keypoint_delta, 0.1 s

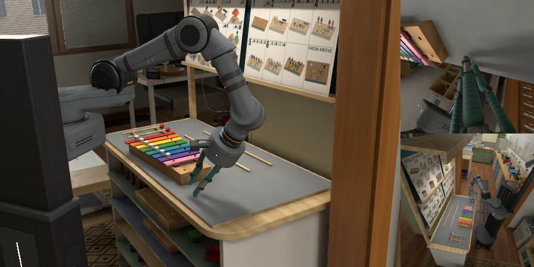R -33 540 1185, -47 81 35, 75 58 -33, 28. Base. Camera 586, -1 31 95, 100 4 0

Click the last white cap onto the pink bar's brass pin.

R488491513517524477526512478 B500500500
